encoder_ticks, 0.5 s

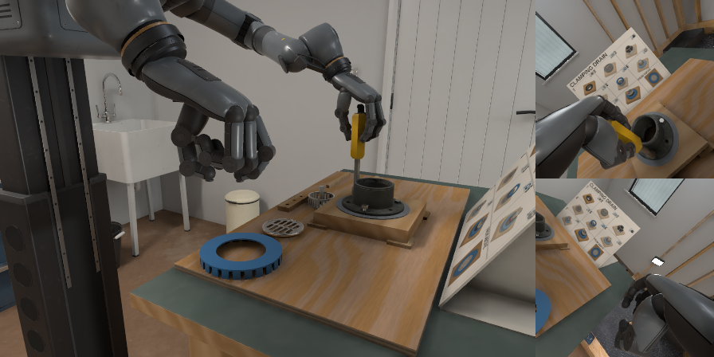R joints 80 86 -99 123 -131 41 -112, 481 -203 205, 1 0 -100, 99 16 1, 9, tips 17 29 107, 25 64 109, 6 44 75, -13 40 67. L joints 15 76 -40 124 37 -49 49, 526 270 192, 1 1 -100, -98 20 -1, 20, tips 18 -30 122, 25 -65 124, 6 -67 124, -13 -41 61. Torso joints 859. Base. Camera 690 -535 319, -41 87 -27, 91 42 0
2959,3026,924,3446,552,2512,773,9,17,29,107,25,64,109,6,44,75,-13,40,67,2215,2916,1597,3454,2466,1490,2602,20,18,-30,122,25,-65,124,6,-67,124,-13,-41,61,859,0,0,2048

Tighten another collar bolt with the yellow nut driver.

2961,3025,925,3446,555,2514,771,9,17,29,107,26,64,109,6,44,75,-13,40,67,2441,2999,1464,3331,3173,1590,1701,4,20,-57,112,24,-53,120,6,-53,118,-13,-42,57,857,0,0,2048
